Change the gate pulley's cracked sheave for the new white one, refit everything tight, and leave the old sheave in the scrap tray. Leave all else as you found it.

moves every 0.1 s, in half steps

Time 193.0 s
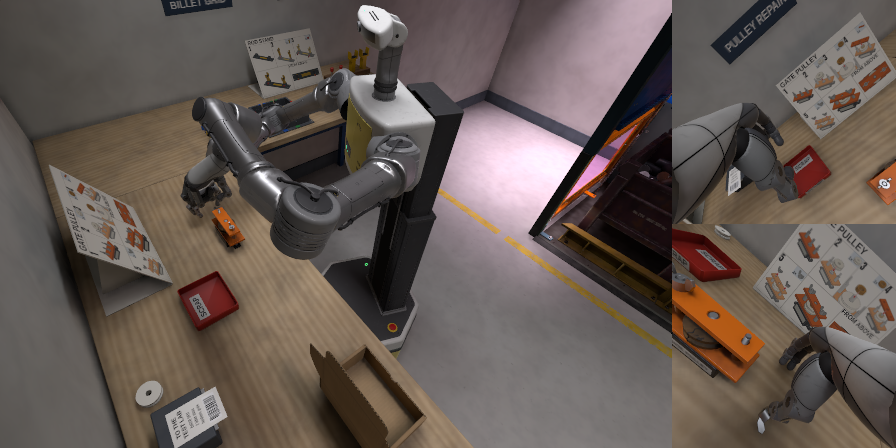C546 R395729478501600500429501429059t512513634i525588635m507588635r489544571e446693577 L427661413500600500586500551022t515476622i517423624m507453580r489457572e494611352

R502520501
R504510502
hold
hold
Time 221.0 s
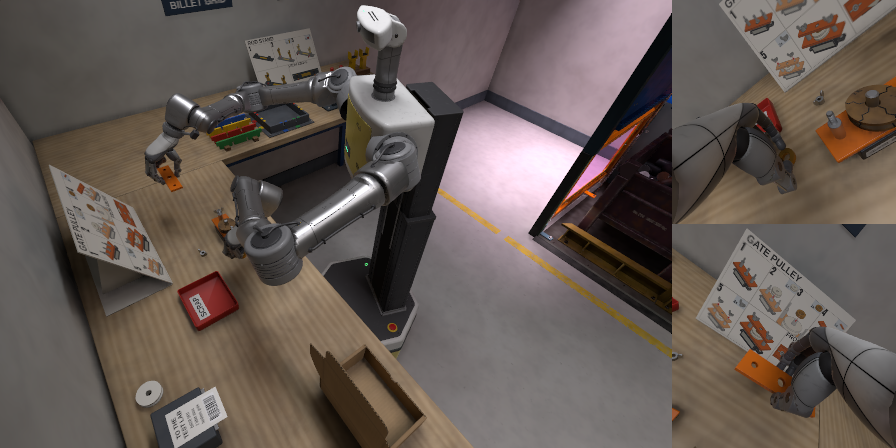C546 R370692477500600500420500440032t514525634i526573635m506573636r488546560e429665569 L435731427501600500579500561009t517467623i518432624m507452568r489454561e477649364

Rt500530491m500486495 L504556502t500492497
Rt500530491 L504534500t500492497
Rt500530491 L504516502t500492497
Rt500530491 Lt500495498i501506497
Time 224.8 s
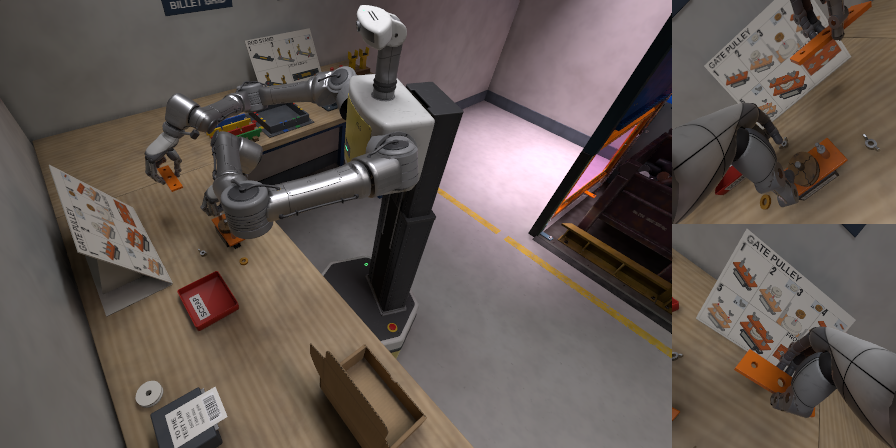C546 R370692477500600499420500440032t514525634i526573635m507573636r488546560e429665569 L417710456500600500584500554028t515480622i517419624m507453580r489456571e460640388

Rt498529491 Lt498510509i502486510m499495524
Rt498529491 Lt496521511i504476511m498470546
Rt498529491 Lt495524507i505479506m498444546
Rt498529491 Lt497518502i506487501m499448526
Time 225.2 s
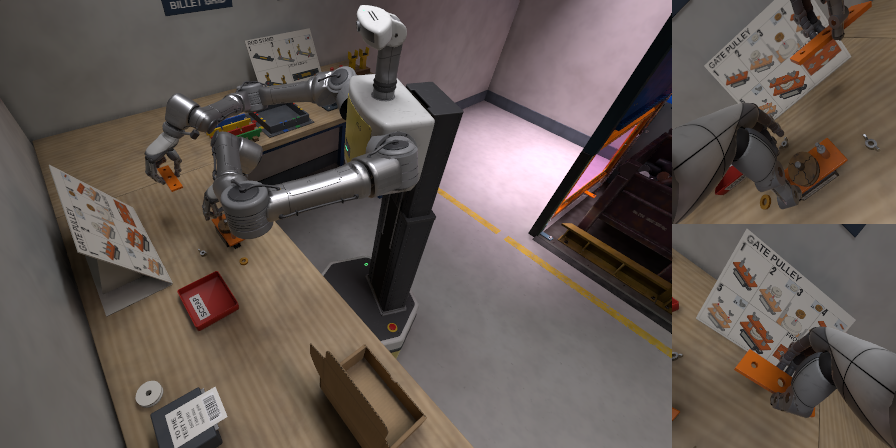C546 R370692477500600500420500440032t514525634i526573635m507573636r488546560e429665569 L417710455500600500584500554076t510501634i520394636m504423629r489456571e460640387

Rt498529491 Li505494499m503465506
Rt498529491 Lt500503499m502485500
Rt498529491
Rt498529491 L504500500t500498500i501503500m500503500
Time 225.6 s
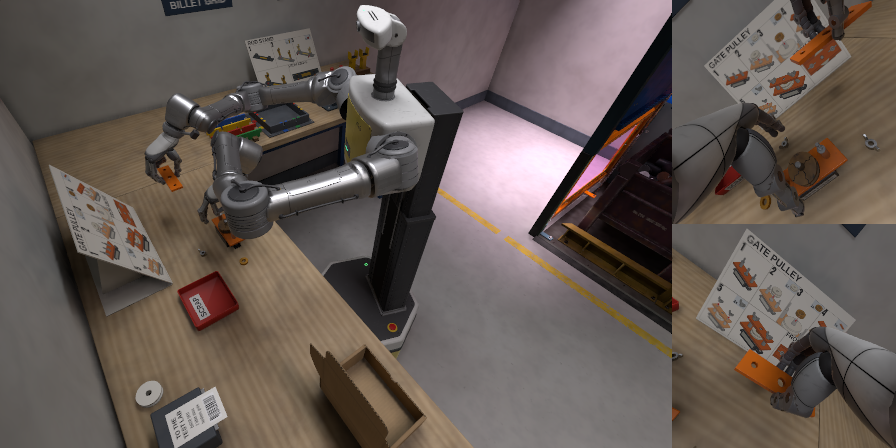C546 R370692477500600500420500440032t514525634i526573635m507573636r488546560e429665569 L417710455500600500584500554103t509509633i525388635m506388635r489456571e460640387

Rt498529491 L503516499t501494501i501507501m500508500
Rt498529491 L503532499t501491501i500509501m500510500
Rt498529491 L503540499t502490500i500510500m500510500
Rt497529491 L503540499t502490500i500510500m500510500
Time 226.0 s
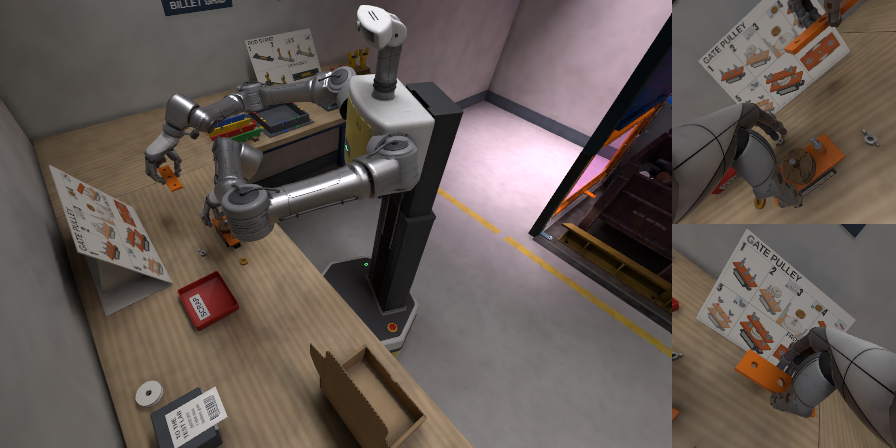C546 R370692477500600500420500440032t514525634i526573635m507573636r488546560e429665569 L417716455500600500584500554084t510500634i525399636m506399635r489456571e460644388

Rt497529491 L504534500t502490500i500509500m500505500
Rt497529491 L504528500t501496500i500504500m500505500
Rt497529491 L503524499t500501500i500499500m501500500
Rt497529491 L503522499t500491500i500504500m500506500r500500499
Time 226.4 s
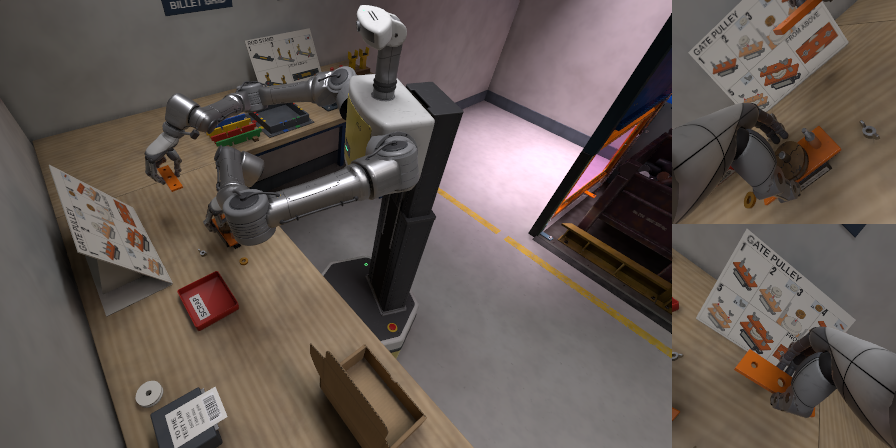C546 R371692477500600500420500440032t514525634i526573635m507573636r488546560e429665569 L417723456500600500584500554070t512492634i526406636m507406635r489456571e460648389

Rt497529491 L503512499t500499500i500501500m500501500r500500501
Rt497529491 Lt500496500i500502500m500503500r500501500
Rt497529491 Lt500502500m501500500r500500501
Rt497529491 Lm501500500
Rt497529491 Lt500499500m500502500
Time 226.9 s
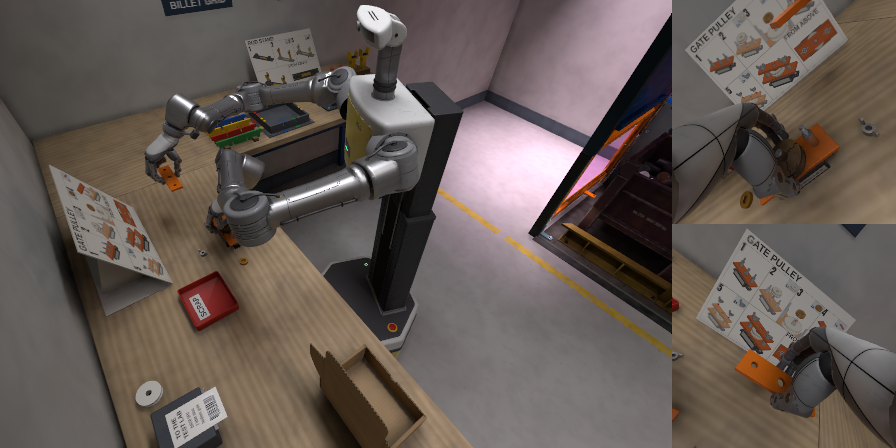C546 R371692477500600500420500440032t514525634i526573635m507573636r488546560e429665569 L417725456500600500584500554064t512489634i526408636m507409635r489456572e460649389

Rt497529491 Lt501495500i500504500m499505500
Rt497529491 Lt501492500i500507500m499509500
Rt497529491 Lt502490500i500510500m500510500
Rt497529491 Lt500501500i500505500m500501500
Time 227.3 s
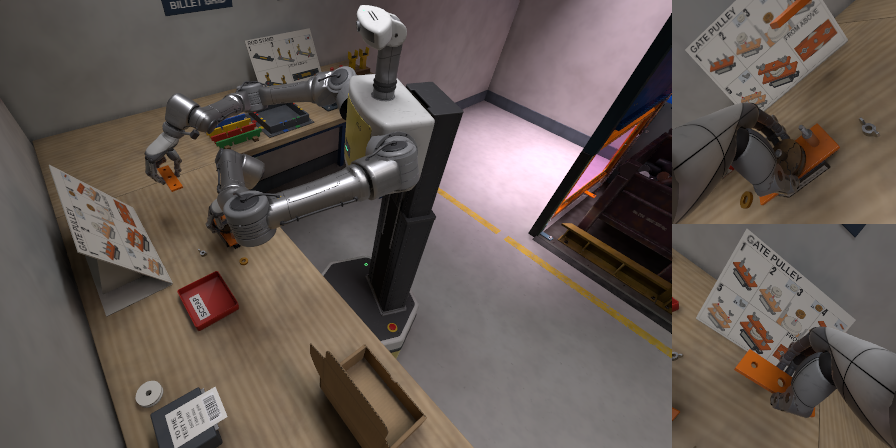C546 R370692477500600500420500440032t514525634i526573635m507573636r488546560e429665569 L417725456500600500584500554052t513484634i526415636m507416636r489456572e460649389

Rt497529491 Lt500499499i500500499m500501499
Rt497529491 Lt500493499i500502499m500503499r500500498
Rt497529491 Lt501487499i499504500m500506499r500500497
Rt497529491 L503496499t501486499i499506500m500507499r500500497
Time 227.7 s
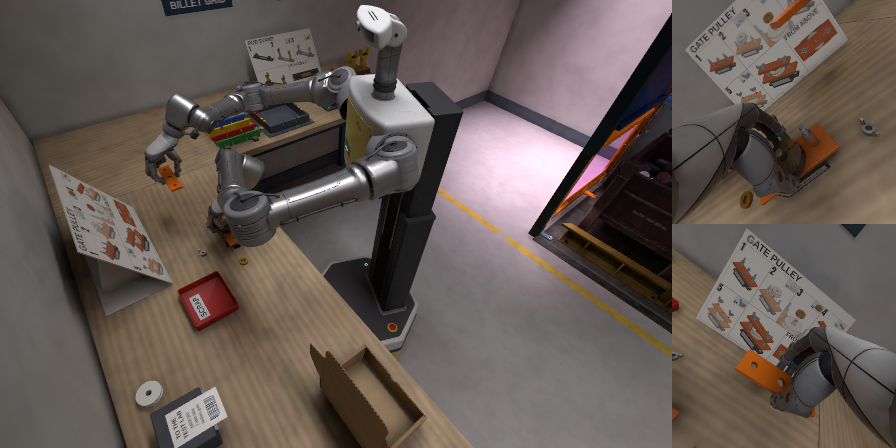C546 R370692477500600500420500440032t514525634i526573635m507573636r488546560e429665569 L417725456500600500584500554051t513483634i526415636m507415635r489456569e460649389

Rt497529491 L503486499t501486498i499507499m500508498r500500497
Rt497529491 L503472499t501487498r500500497
Rt497529491 L503468499t501487498m500508498r500500497
Rt497529491 L503468499t501486498r500500497
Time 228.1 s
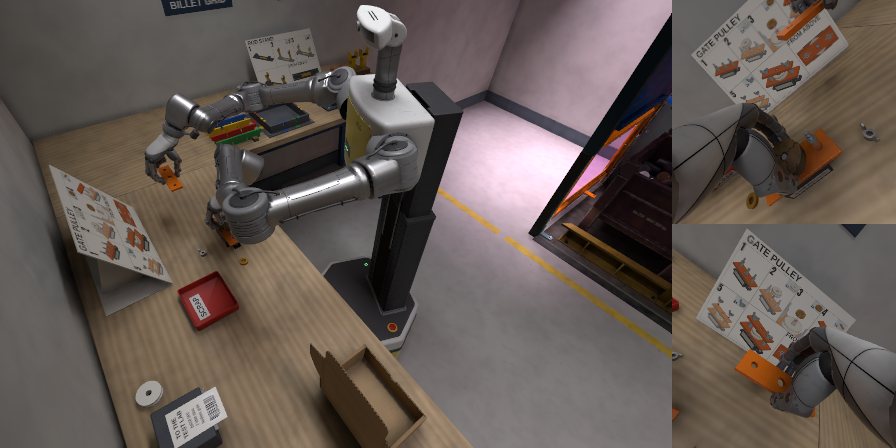C546 R370692477500600499420500440032t514525634i526573635m507573636r488546560e429665569 L417720456500600500584500554051t513483634i526416635m507416635r489456566e460646389

Rt496529491 L503468499t501486498r500499497
Rt496529491 L504466497t501486498r500499497e502488492
Rt496529491 L503460495t501486498r500499497e504486488
Rt496529491 L504458484500496500500t501486498
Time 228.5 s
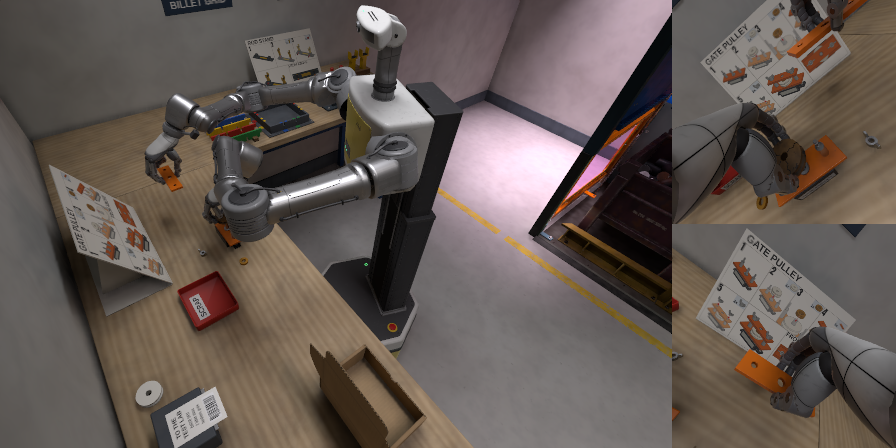C546 R370692477500600499420500440032t514525634i526573635m507573636r488546560e429665569 L417712455500600500584500554051t513483634i526416635m507416635r489455562e461642387

Rt496529491 L504472448500486500500t501486498r500499498
Rt496529491 L506490411500476500500t501486498
Rt496529491 L505504391500472500500t501486498r500499499
Rt496529491 L504510386500472500500t501486498
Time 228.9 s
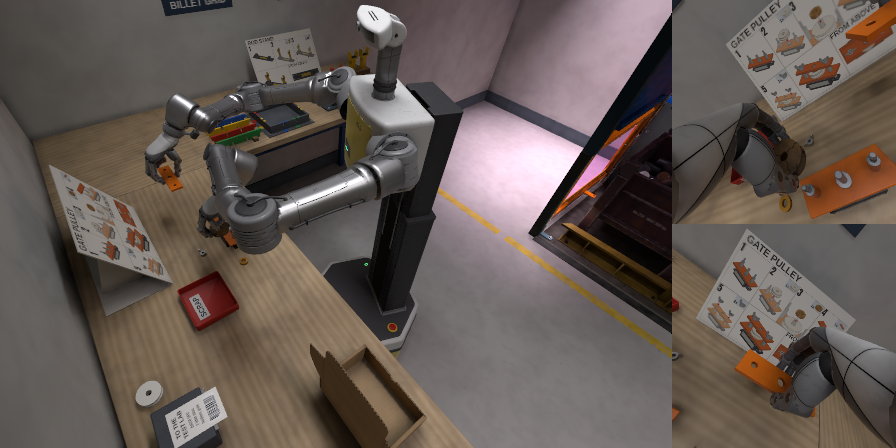C546 R371692477500600499420500440032t514525634i526573635m507573636r488546560e429665569 L417711435500600500573500568051t513483634i526416635m507416635r489454560e466640376

Rt496529491 L503516387500476500500t501486498
Rt496529491 L501522391500480500500t501486498
Rt496529491 L498526392500482500500t501486498
Rt496529491 L496530393498482499500t501486498
